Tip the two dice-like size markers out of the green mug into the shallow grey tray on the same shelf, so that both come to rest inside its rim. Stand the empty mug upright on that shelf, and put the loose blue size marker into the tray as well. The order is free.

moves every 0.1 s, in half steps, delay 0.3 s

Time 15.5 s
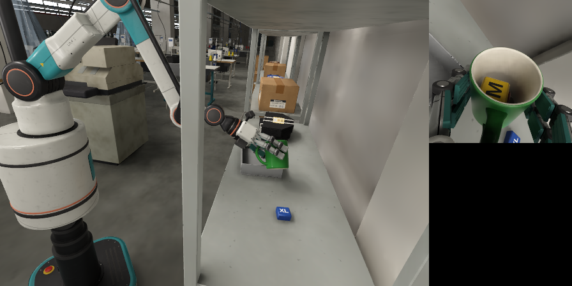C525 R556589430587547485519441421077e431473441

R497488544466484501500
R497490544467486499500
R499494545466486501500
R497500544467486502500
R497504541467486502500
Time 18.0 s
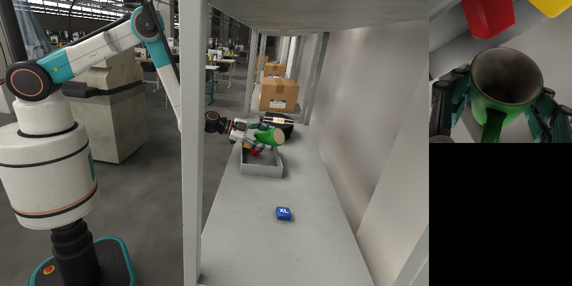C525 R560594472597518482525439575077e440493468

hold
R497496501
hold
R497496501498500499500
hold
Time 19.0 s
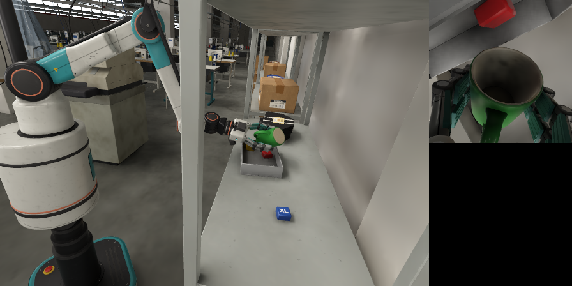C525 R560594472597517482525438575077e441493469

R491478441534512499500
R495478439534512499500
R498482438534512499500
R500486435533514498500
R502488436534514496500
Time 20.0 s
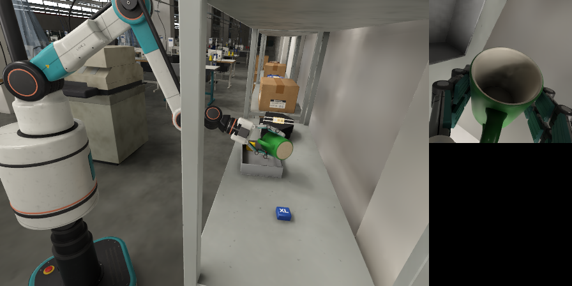C525 R558587439593530477534407516077e436480451

R505496436532514495500
R505496436532514495500
R506498437531514497500
R505498436532516495500
R505498436532516495500
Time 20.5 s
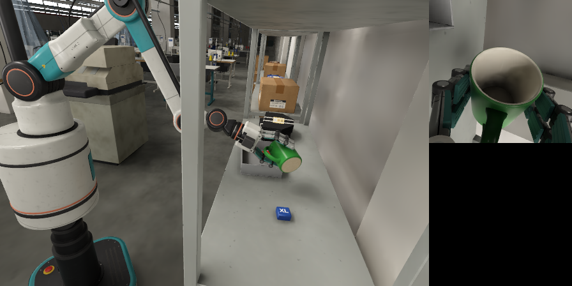C525 R561587419590535475530407477077e435479440

R504498437532514495500
R504498437532514495500
R504500437532516495500
R505500438532516495500
R505500438532516495500
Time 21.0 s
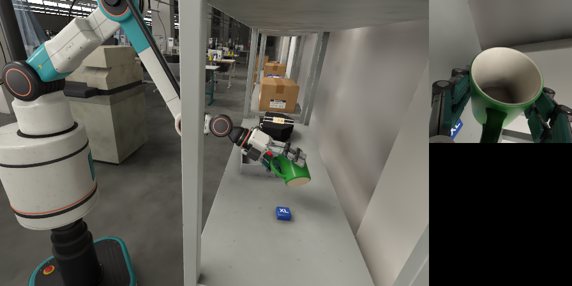C525 R564588401588540474521419445077e434479431

R504500437532516495500
R504500437532514495500
R504502437532514495500
R504502437533516493500
R502504439533514493500
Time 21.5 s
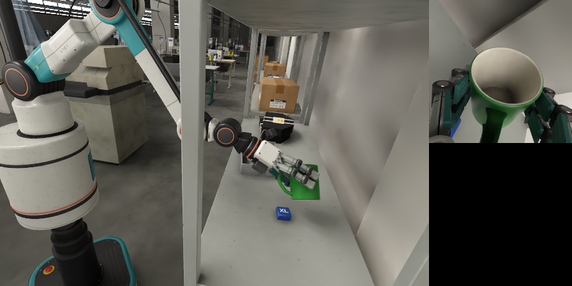C525 R566590384586545475508441419077e434482422

R502508439532514495500
R501514441532514495500
R502518443533514493500
R501526448531514494500
R501534455529512496500
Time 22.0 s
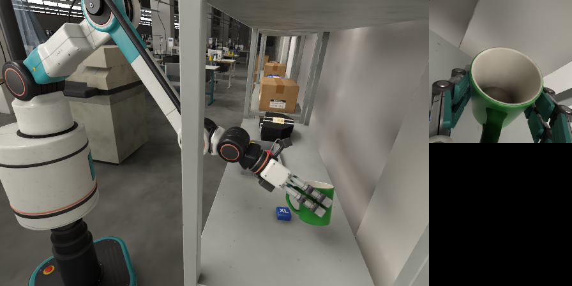C525 R568593366584549479493471405077e434487412

R500538468524508497500
R497538479517506497500
R498530489511504498500
R499520494507502500500
R497508498
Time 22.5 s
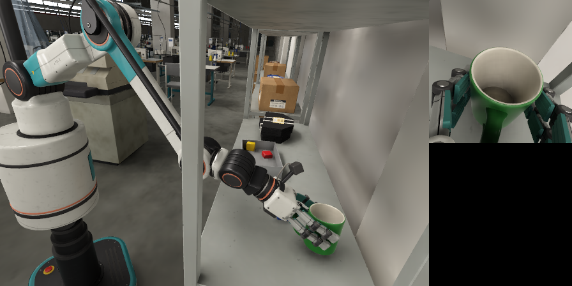C525 R569603356585551483483495402077e435496405

hold
hold
hold
R499496502501500498540
R499496502501500498540
R497496501500500500540
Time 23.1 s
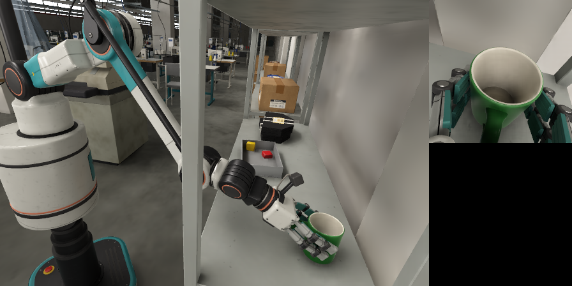C525 R569607354584551484482499402077e437501403

R497496501500500500527
R497496501
hold
R494494501
R477480502499500497500
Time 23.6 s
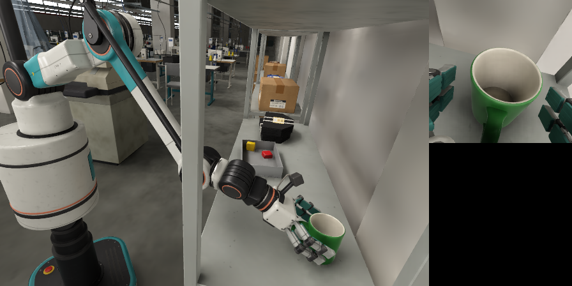C525 R569607355585551484482500402120e437501403

R459464504501500496500
R446448512500504493500
R445442521496508492500
R462448535496508495500
R482456545498506499500
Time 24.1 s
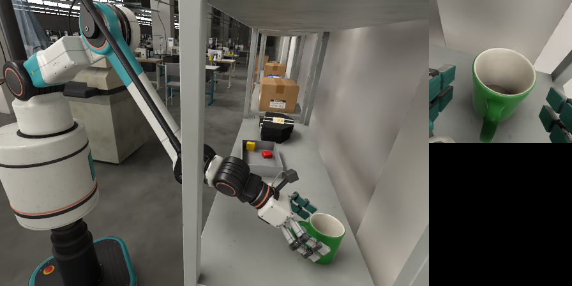C525 R563603355586549484481501402120e433492404

R495460554499504504500
R499462559500502507460
R484472564502500508460
R466484564503496509460
R454498565503492509469
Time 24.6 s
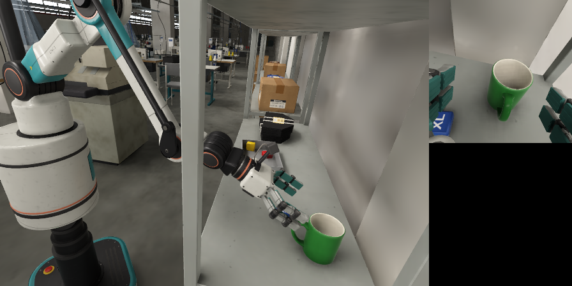C525 R556590367585548478476499403120e429479413

R448510564503490509500
R459522550503488507500
R477534530502484504500
R498540511503486502500
R509536501503490499500
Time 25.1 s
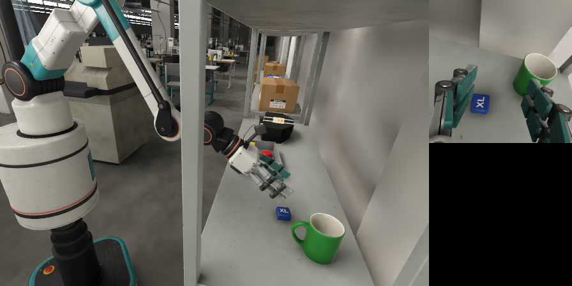C525 R547589383582555483480499402074e425471419

R507520500503494499500
hold
hold
hold
hold
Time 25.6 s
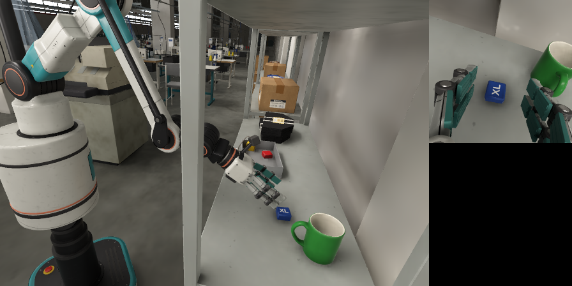C525 R546599387582557492490501400074e429477416

R516522498
R531546497497500501500
R536552497
R527546499
R517534500
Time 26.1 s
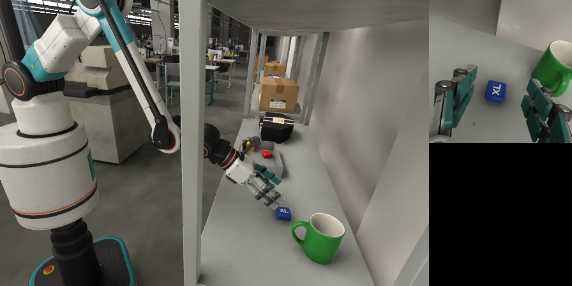C525 R549602386582557493490501400074e432483415

R513522499
R506508499
hold
R496496499500500500460
R497496501500500500460
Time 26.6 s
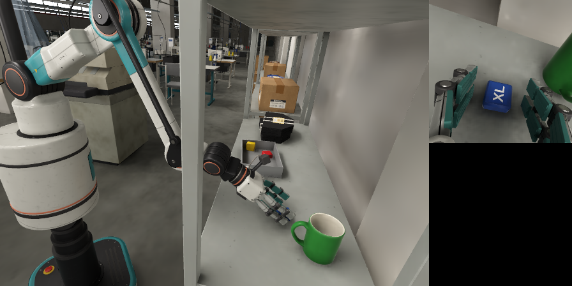C525 R556613386582557492491500400074e437492415

R497496501500500500460
R497496501500500500465
R497496501
hold
R499494502
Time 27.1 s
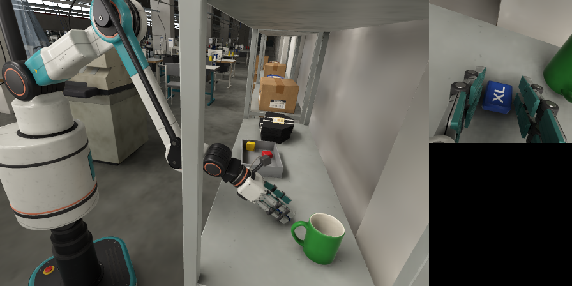C525 R556613386582557492491500400039e437492414

R498482503
R497470508
R496464509
R496464509
R498476506
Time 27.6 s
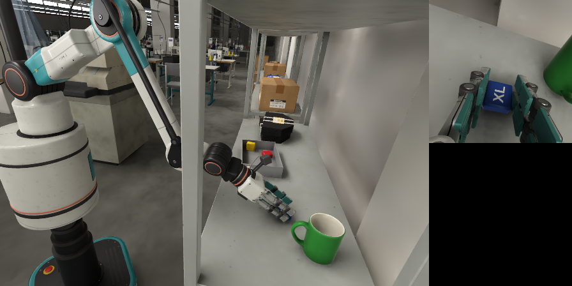C525 R556611386582557492490500400039e436489415

hold
hold
hold
R498484525500496500500
R498472554500494500500
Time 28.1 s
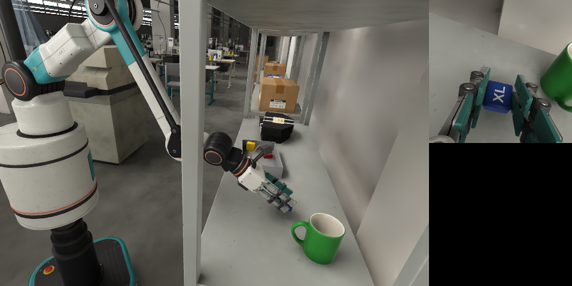C525 R556606388582557492490500400039e435486417

R497466575500490500500
R497464587501488498500
R498466593501486498500
R500470594501486498500
R498470595501486498500
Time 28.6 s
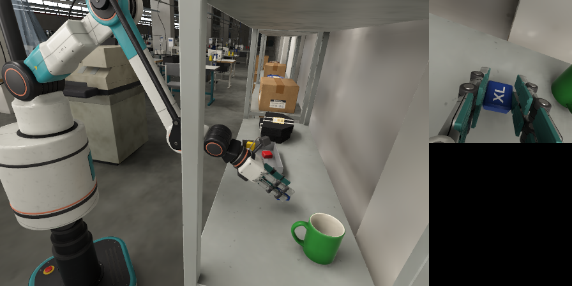C525 R556601401582557497496500400039e433480423

R497472597501486498500
R496474599501484498500
R497480597501484498500
R497490597501486498500
R497502594500486500500
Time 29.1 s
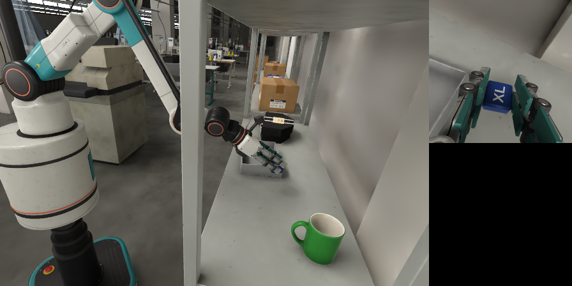C525 R556594425582557507508500400039e431474432

R497520583500486500500
R499536569500486500500
R501552552500488500500
R500560536500492500500
R500554522499494502500
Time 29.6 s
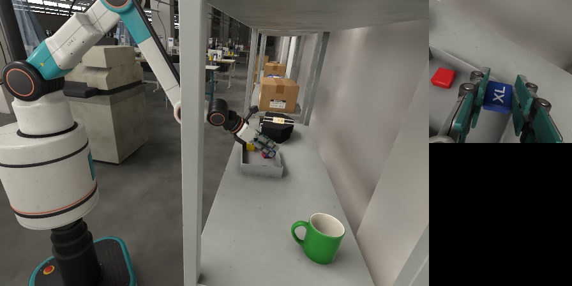C525 R555595453581556519522500403039e433476444

R498542511499496502500
R498528503
R497518501
R497508501
hold
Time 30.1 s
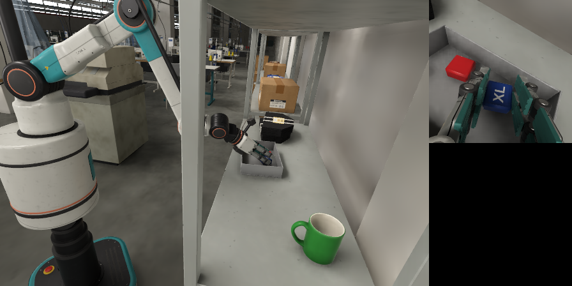C525 R556610460579556523528500404039e440487445

hold
R497496501500500500517
hold
hold
hold
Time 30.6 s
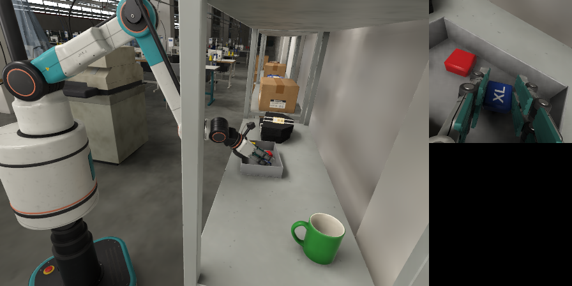C525 R556612460579557523529500404039e441488445

R497494501
R497476501500498500500
R497456501
R497440501
R497430501500500500500
